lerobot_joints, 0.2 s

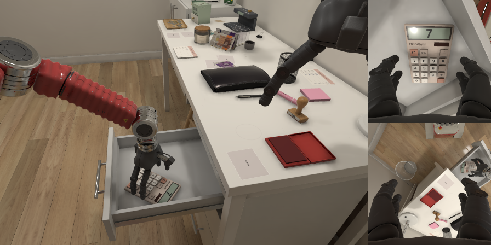R joints 146 35 -109 88 123 -98 -41, 551 -196 1002, 0 0 -100, 0 100 0, 126, tips 18 -74 147, 18 74 147, -18 74 147, -18 -74 147. L joints 105 28 -125 83 -85 55 -124, 595 192 546, 0 0 -100, -100 -7 0, 124, tips 18 70 147, 18 -70 147, -18 -70 146, -18 70 147. Torso joints 220. Camera 204 -191 1191, 67 43 -60, 55 -83 1
{"right_j1.pos": 145.6, "right_j2.pos": 35.1, "right_j3.pos": -108.9, "right_j4.pos": 87.5, "right_j5.pos": 122.7, "right_j6.pos": -98.0, "right_j7.pos": -40.9, "right_grip.pos": 100, "right_thumb_x.pos": 18.4, "right_thumb_y.pos": -73.8, "right_thumb_z.pos": 146.7, "right_index_x.pos": 18.4, "right_index_y.pos": 73.6, "right_index_z.pos": 146.7, "right_middle_x.pos": -18.4, "right_middle_y.pos": 73.6, "right_middle_z.pos": 146.7, "right_ring_x.pos": -18.4, "right_ring_y.pos": -73.6, "right_ring_z.pos": 146.7, "left_j1.pos": 104.5, "left_j2.pos": 28.4, "left_j3.pos": -125.1, "left_j4.pos": 82.8, "left_j5.pos": -84.6, "left_j6.pos": 55.4, "left_j7.pos": -123.5, "left_grip.pos": 98, "left_thumb_x.pos": 18.5, "left_thumb_y.pos": 69.8, "left_thumb_z.pos": 146.7, "left_index_x.pos": 18.4, "left_index_y.pos": -70.3, "left_index_z.pos": 146.6, "left_middle_x.pos": -18.4, "left_middle_y.pos": -69.8, "left_middle_z.pos": 146.4, "left_ring_x.pos": -18.4, "left_ring_y.pos": 69.9, "left_ring_z.pos": 146.6, "t1.pos": 219.6}

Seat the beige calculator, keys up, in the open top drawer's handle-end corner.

{"right_j1.pos": 145.6, "right_j2.pos": 35.1, "right_j3.pos": -108.9, "right_j4.pos": 87.5, "right_j5.pos": 122.7, "right_j6.pos": -98.0, "right_j7.pos": -40.9, "right_grip.pos": 100, "right_thumb_x.pos": 18.4, "right_thumb_y.pos": -73.8, "right_thumb_z.pos": 146.7, "right_index_x.pos": 18.4, "right_index_y.pos": 73.6, "right_index_z.pos": 146.7, "right_middle_x.pos": -18.4, "right_middle_y.pos": 73.6, "right_middle_z.pos": 146.7, "right_ring_x.pos": -18.4, "right_ring_y.pos": -73.6, "right_ring_z.pos": 146.7, "left_j1.pos": 103.1, "left_j2.pos": 27.8, "left_j3.pos": -125.2, "left_j4.pos": 81.7, "left_j5.pos": -85.2, "left_j6.pos": 54.5, "left_j7.pos": -123.5, "left_grip.pos": 98, "left_thumb_x.pos": 18.5, "left_thumb_y.pos": 69.8, "left_thumb_z.pos": 146.8, "left_index_x.pos": 18.4, "left_index_y.pos": -70.2, "left_index_z.pos": 146.7, "left_middle_x.pos": -18.4, "left_middle_y.pos": -70.5, "left_middle_z.pos": 146.4, "left_ring_x.pos": -18.4, "left_ring_y.pos": 69.5, "left_ring_z.pos": 146.7, "t1.pos": 219.7}
